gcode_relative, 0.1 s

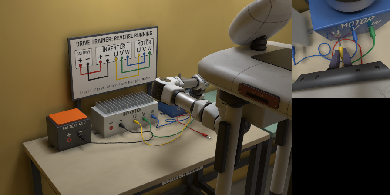R 820 -295 71, 49 -1 -87, -2 -100 0, 12. Base. Camera -596 982 942, 75 -53 -39, -58 -82 1

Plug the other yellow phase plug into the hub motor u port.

G91 G1 X0.6 Y0.0 Z-1.7 A0.0 B0.0 C0.0 S0.3
